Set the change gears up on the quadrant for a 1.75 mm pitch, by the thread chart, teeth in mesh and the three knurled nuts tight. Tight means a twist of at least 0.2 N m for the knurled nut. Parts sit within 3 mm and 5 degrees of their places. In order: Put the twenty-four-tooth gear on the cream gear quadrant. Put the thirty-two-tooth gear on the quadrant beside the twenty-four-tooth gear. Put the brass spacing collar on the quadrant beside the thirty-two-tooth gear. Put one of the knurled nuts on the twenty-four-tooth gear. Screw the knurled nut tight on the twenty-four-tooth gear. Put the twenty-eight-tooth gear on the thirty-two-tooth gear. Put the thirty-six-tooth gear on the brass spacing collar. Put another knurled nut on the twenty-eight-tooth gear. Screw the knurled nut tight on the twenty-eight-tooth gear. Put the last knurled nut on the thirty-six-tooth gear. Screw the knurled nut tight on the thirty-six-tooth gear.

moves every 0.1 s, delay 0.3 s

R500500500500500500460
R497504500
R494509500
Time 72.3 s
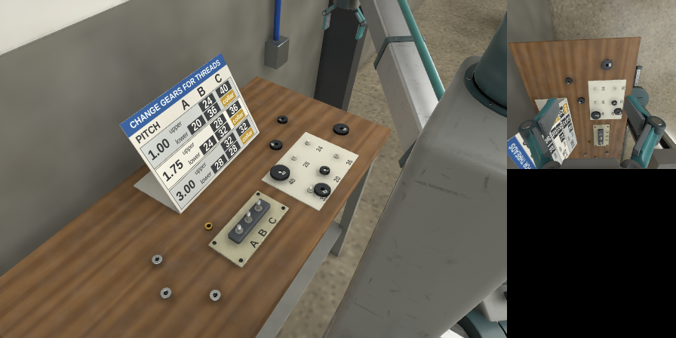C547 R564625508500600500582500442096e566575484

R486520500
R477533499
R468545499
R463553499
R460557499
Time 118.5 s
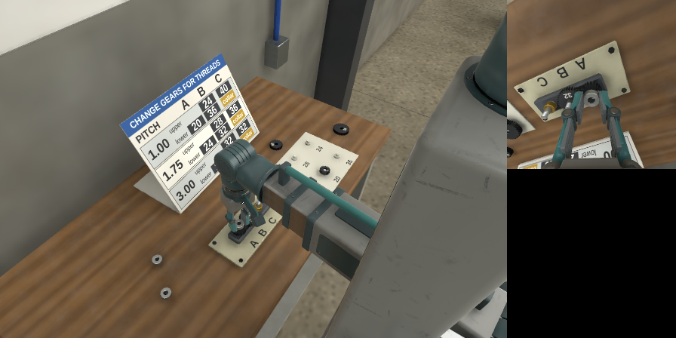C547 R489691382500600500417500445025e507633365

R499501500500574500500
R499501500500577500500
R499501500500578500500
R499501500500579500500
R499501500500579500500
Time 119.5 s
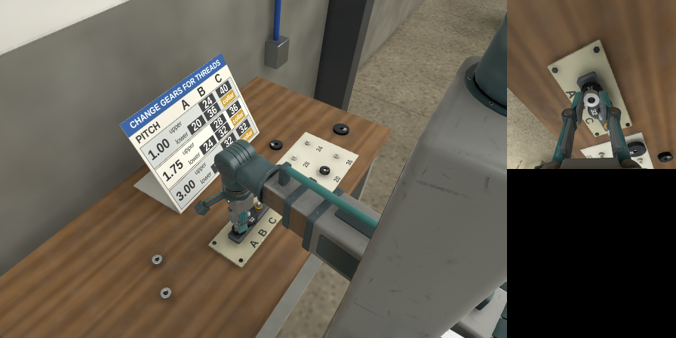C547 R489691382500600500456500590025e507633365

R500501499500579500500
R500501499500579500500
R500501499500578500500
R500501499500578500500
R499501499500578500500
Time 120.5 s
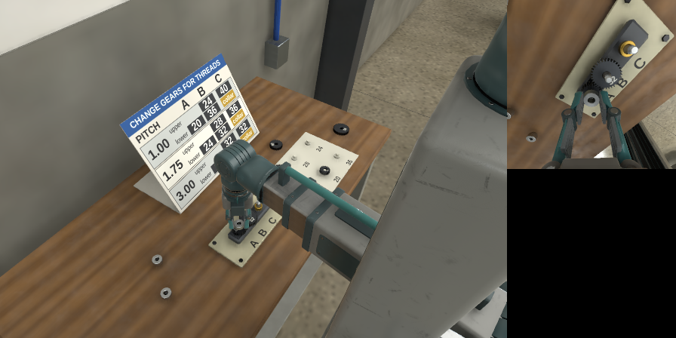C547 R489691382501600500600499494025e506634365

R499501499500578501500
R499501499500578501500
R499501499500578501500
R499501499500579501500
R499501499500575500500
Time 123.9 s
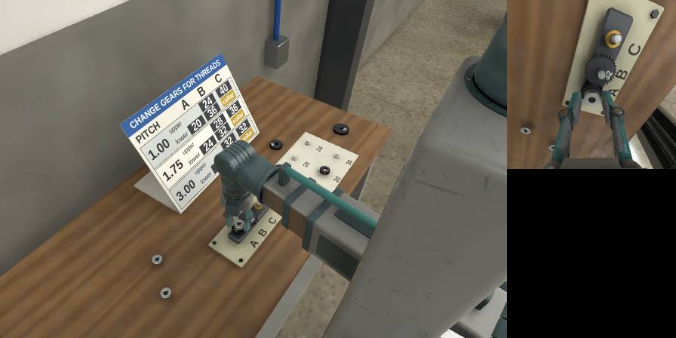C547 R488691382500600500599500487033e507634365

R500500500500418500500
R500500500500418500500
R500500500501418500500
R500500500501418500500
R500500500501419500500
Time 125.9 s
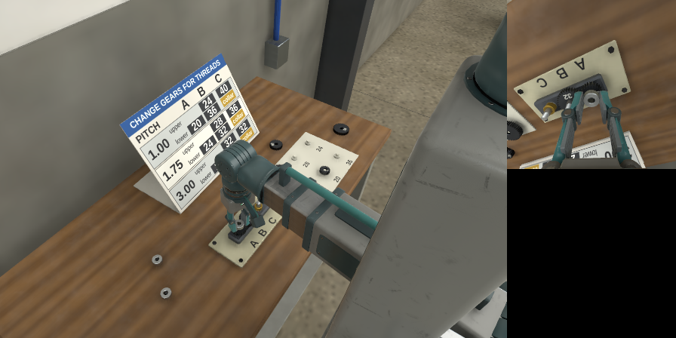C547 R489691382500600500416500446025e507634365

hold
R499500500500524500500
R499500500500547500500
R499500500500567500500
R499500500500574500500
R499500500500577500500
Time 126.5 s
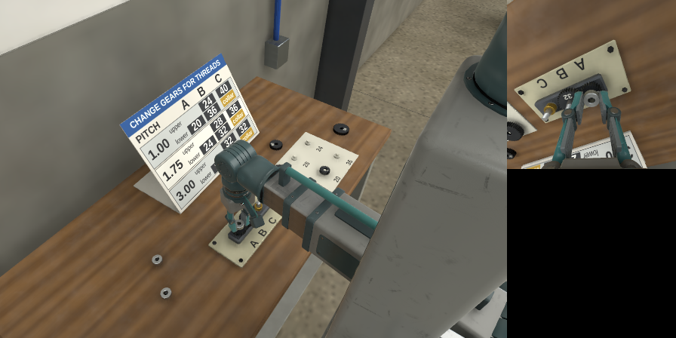C547 R489691382500600500415500447025e507634365

R499500500500578500500
R499500500500579500500
R499500500500579500500
R499500500500579501500
R499500500500578501500
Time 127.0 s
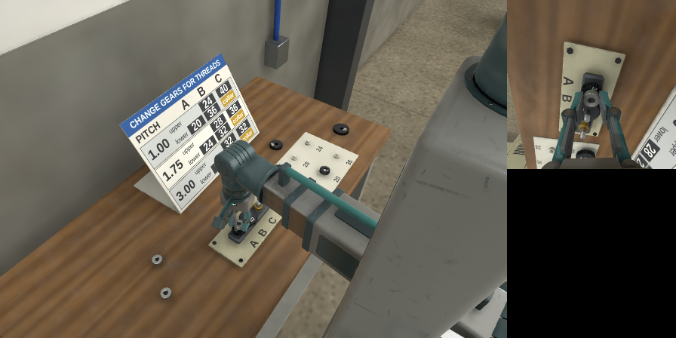C547 R489691382500600500412500547025e507634365

R500500500500578501500
R500500500500578500500
R500500500500578500500
R499500499500577500500
R499500499500577500500
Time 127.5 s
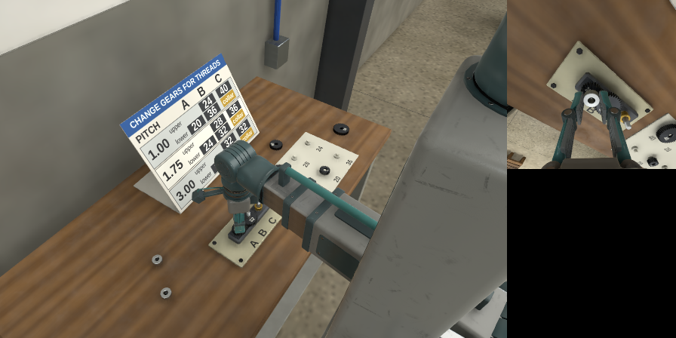C547 R489691382500600500497500600025e507634365

R499500499500577500500
R500500499500578500500
R500500499500578500500
R500500499500578500500
R500500499500577500500
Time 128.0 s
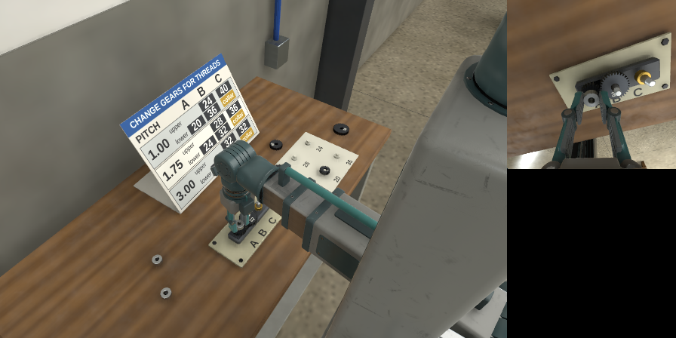C547 R489691382500600500585500553025e506634365

R499500499500577500500
R499500499500577500500
R499500499500577500500
R499500499500577501500
R499500499500578501500
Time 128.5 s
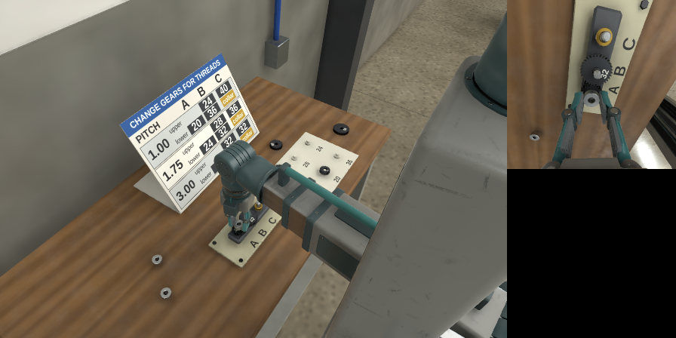C547 R489692382501600500588500453025e506634365

R499500499500578501500
R499500499500578500500
R499500499500573500500
R499500499500554500500
hold
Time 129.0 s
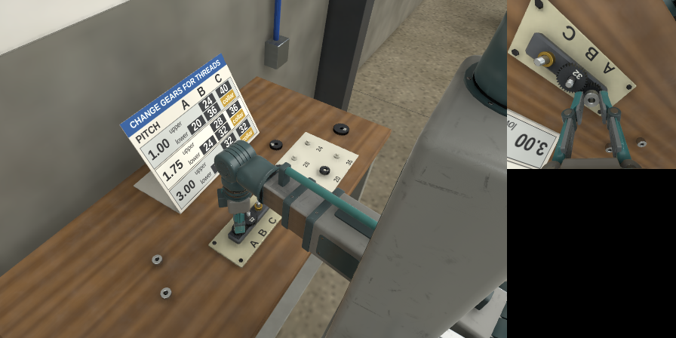C547 R489692382500600500504500400025e507634365

R499500500500513501500
hold
hold
hold
R499500499500500500514
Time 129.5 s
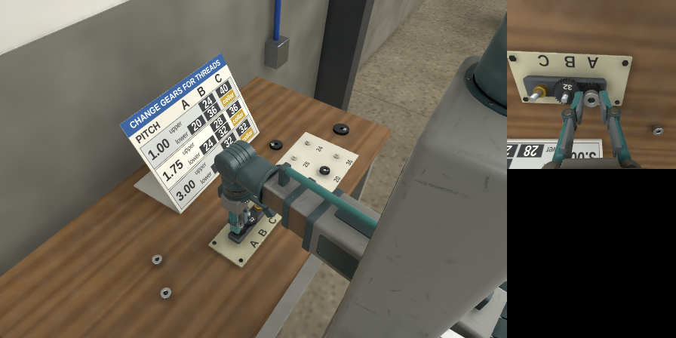C547 R489692382500600500449500414025e507634365

R499500499500500500508
hold
hold
R500500500500495500500
R500500500500475500500
R500500500500451500500
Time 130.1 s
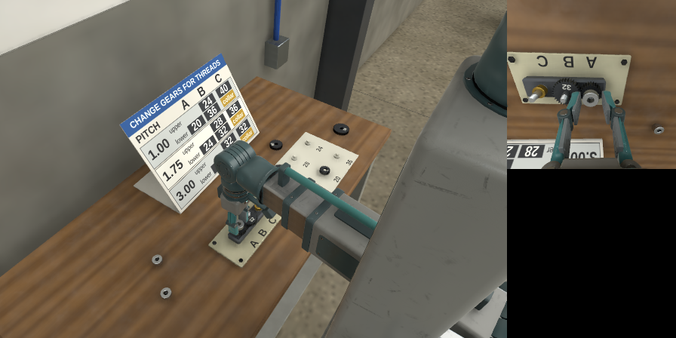C547 R488692382500600500448500415033e506634365

R500500500500432500500
R501500500500423500500
R500500500500420500500
R500500500500419500500
R500500500500419500500
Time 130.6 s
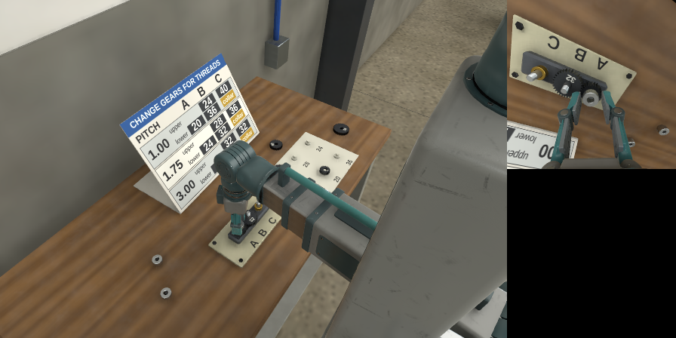C547 R488692382500600500495500400033e506634365

R500500501500419500500
R500500501500419500500
R500500500500418500500
R500500500500418500500
R500500500500418500500
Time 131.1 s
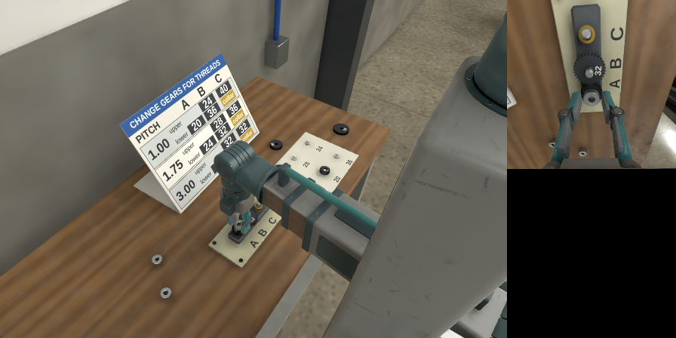C547 R488692382500600500586500449033e507634365

R500500500500419500500
R500500500500419500500
R500500500500419500500
R500500500500418500500
R500500500500418500500
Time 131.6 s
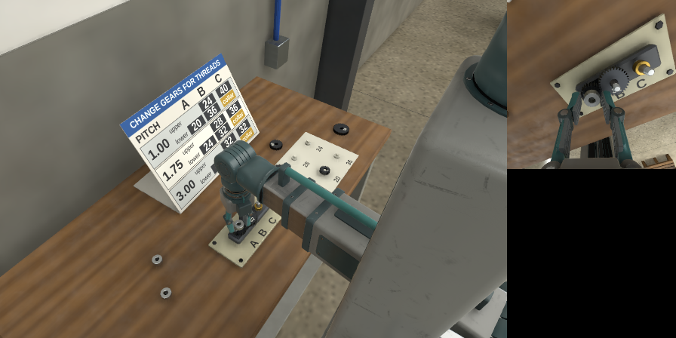C547 R488692382500600500584500554033e507634365

R500500500500418500500
R500500500500418500500
R500500500501418500500
R500500500501419500500
R500500500500419500500
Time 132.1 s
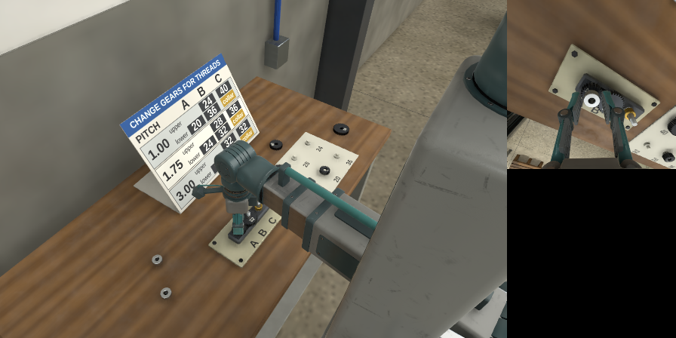C547 R488692382500600500490500600033e507634365

R500500500500419500500
R500500500500418500500
R500500500500418500500
R500500500500421500500
R500500500500436500500
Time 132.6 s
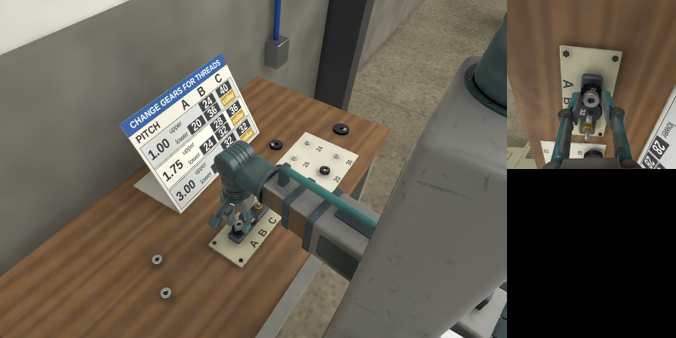C547 R488692382500600500407500536033e507634365

R500500500500455500482
R500500500500474500500
hold
hold
hold
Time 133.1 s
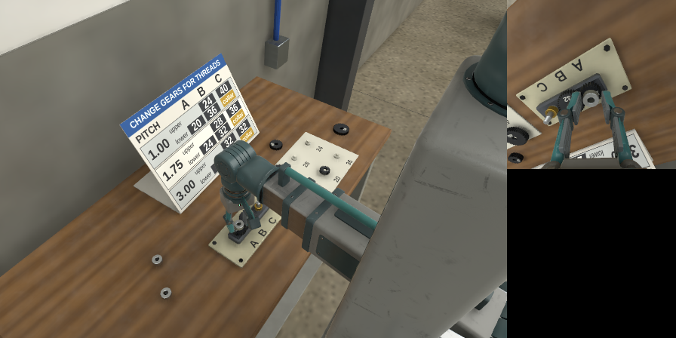C547 R488692382500600500413500450033e507634365

hold
hold
hold
R499500500500523501500
R499500500500547501500
R499500500500567501500
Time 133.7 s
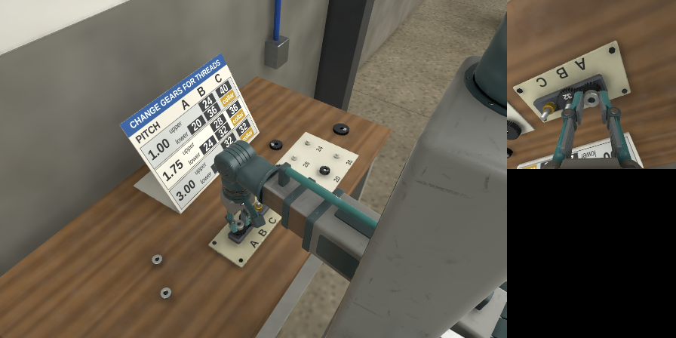C547 R489692382500600500417500444025e507634365

R499500500500574500500
R499500500500577500500
R499500500500578500500
R499500500500578500500
R499500500500578500500
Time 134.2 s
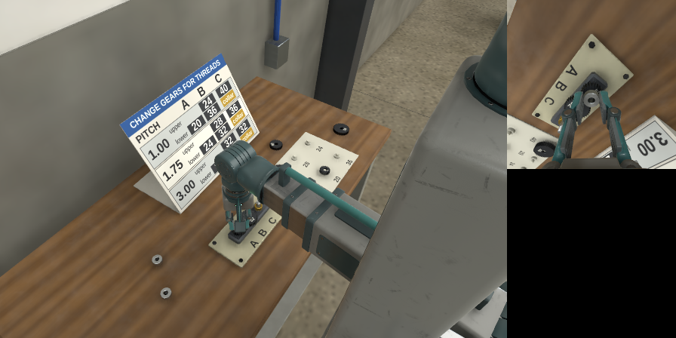C547 R489692382500600500400500497025e507634365

R499500500500578500500
R499500500500578500500
R500500500500578500500
R500500500500578500500
R500500499500578500500
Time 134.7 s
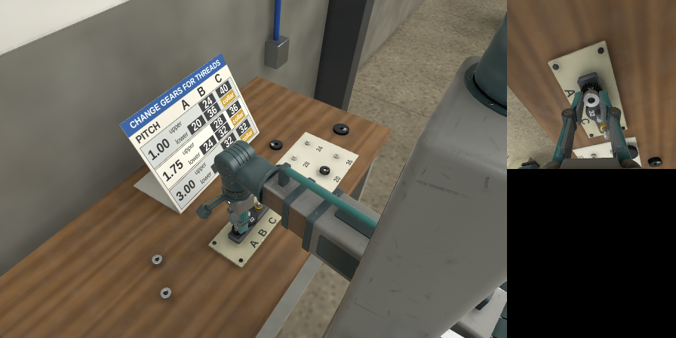C547 R489692382500600500447500585025e507634365

R500500499500578500500
R499500499500577500500
R500500499500577500500
R500500499500577500500
R500500499500578500500
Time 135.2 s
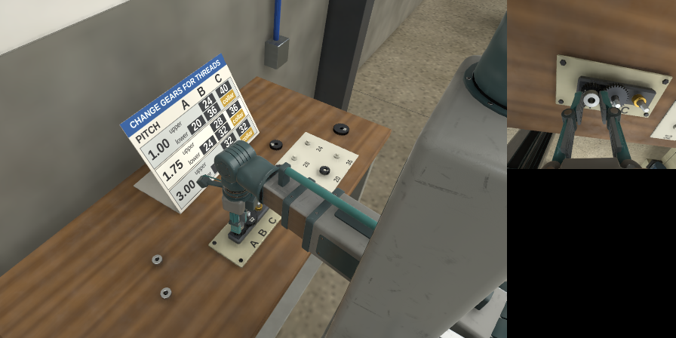C547 R489692382500600500547500588025e507634365

R500500499500578500500
R499500499500578500500
R499500499500577500500
R499500499500577500500
R499500499500577500500
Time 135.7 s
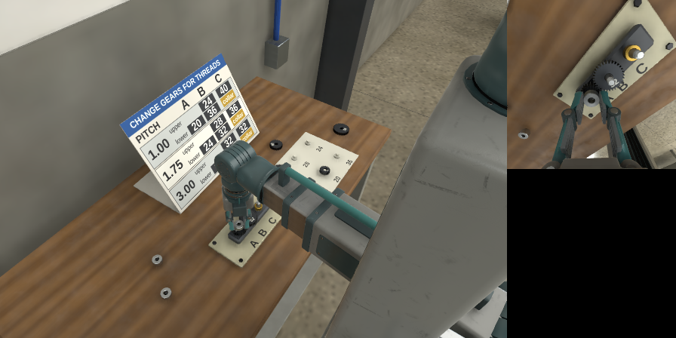C547 R489692382500600500600500503025e507634365

R499500499500577500500
R499500499500578500500
R499500499500578501500
R499500499500578501500
R499500499500573501500
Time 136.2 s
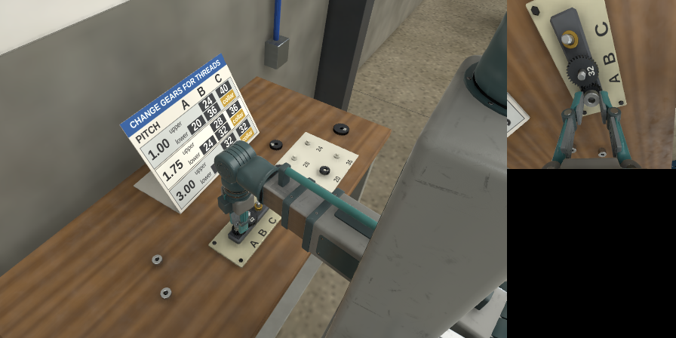C547 R489692382500600500553500415025e506634365

R499500499500554500500
hold
R499500500500513500500
hold
hold
